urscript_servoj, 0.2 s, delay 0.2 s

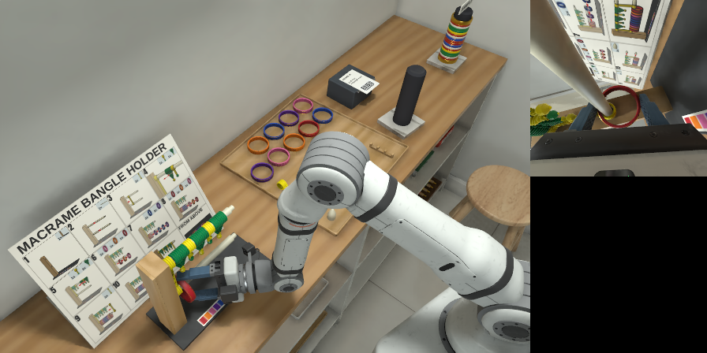R joints -36 54 122 -26 -80 -80, 498 436 102, 48 87 -10, -18 -2 -98, 67. Torso joints 518. Base. Camera 15 547 1015, 54 -36 -76, -56 -83 0
servoj([-0.6283, 0.9439, 2.1279, -0.4478, -1.4038, -1.3960])
rq_move(100)
set_torso([0.518])
set_base([0.000, 0.000, 0.0000])

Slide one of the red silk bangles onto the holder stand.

servoj([-0.6236, 0.9448, 2.1247, -0.4603, -1.4017, -1.3940])
rq_move(70)
set_base([0.000, 0.000, -0.0002])
